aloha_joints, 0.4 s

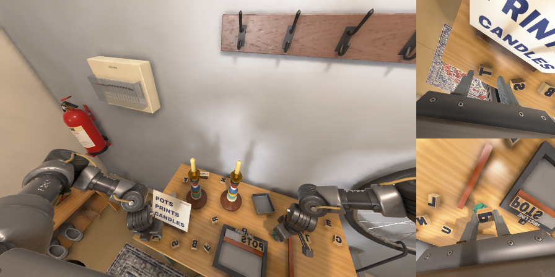R joints 76 35 -124 109 -53 -24 -53, 389 -262 87, 0 0 -100, -55 84 0, 33. L joints 64 46 -122 118 -48 -39 -19, 290 303 54, 0 0 -100, 15 -99 1, 52. Torso joints 932. Base. Camera 133 17 822, 75 15 -65, 19 -98 0
[1.112, 0.802, -2.133, 2.060, -0.846, -0.672, -0.334, 0.47, 1.329, 0.611, -2.161, 1.908, -0.925, -0.411, -0.929, 0.30, 0.932, 0.000, 0.000, 0.000]

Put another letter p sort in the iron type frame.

[1.110, 0.802, -2.133, 2.057, -0.843, -0.672, -0.336, 0.47, 1.247, 0.443, -2.198, 2.024, -0.962, -0.579, -1.222, 0.00, 0.933, 0.000, 0.000, 0.000]
